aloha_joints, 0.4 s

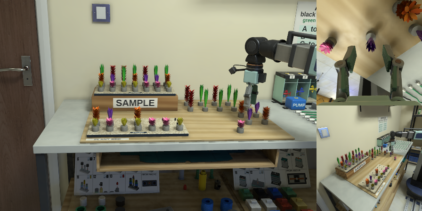R joints 60 94 45 46 0 -94 -16, 323 -478 103, 1 0 -100, -70 -71 0, 50. Torso joints 658. Base. Camera 836 690 445, -11 -95 -29, -99 11 3
[1.054, 1.648, 0.045, 0.046, 0.005, -1.646, -0.272, 0.52, 0.658, 0.000, 0.000, 0.000]

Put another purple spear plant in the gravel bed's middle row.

[1.059, 1.633, 0.044, 0.045, 0.000, -1.631, -0.277, 0.52, 0.658, 0.000, 0.000, 0.000]
